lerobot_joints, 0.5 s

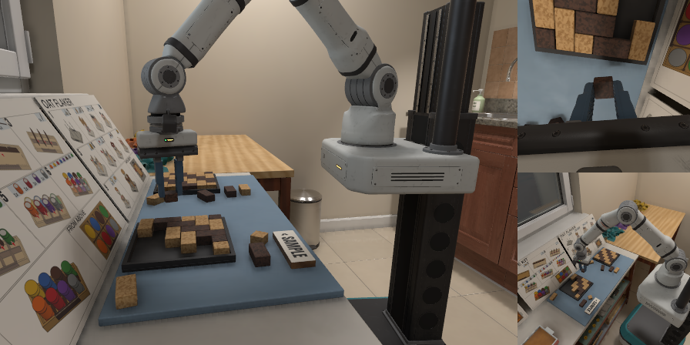R joints -28 44 94 0 42 -82, 571 271 81, 0 0 -100, 94 35 -1, 24. Torso joints 488. Camera 432 945 278, -6 -97 -23, -100 6 1
{"j1.pos": -28.0, "j2.pos": 44.4, "j3.pos": 94.4, "j4.pos": -0.1, "j5.pos": 41.6, "j6.pos": -82.5, "grip.pos": 22, "t1.pos": 488.2}

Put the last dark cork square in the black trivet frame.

{"j1.pos": -34.2, "j2.pos": 52.9, "j3.pos": 77.7, "j4.pos": 0.3, "j5.pos": 49.1, "j6.pos": -66.3, "grip.pos": 0, "t1.pos": 488.2}
